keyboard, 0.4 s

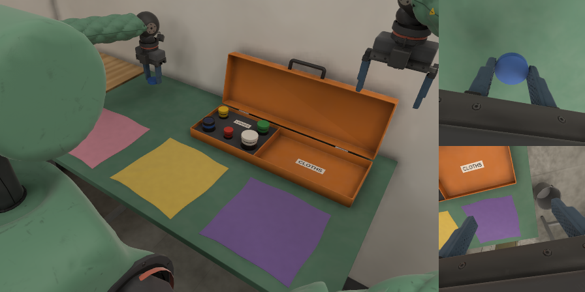R 372 374 652, 0 100 0, 82 0 -57, 110. L -247 631 1195, 1 100 0, 82 -1 -57, 46. Camera 714, 1 63 78, 100 -1 0

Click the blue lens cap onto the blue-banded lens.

L> d49 r18 s54 x10
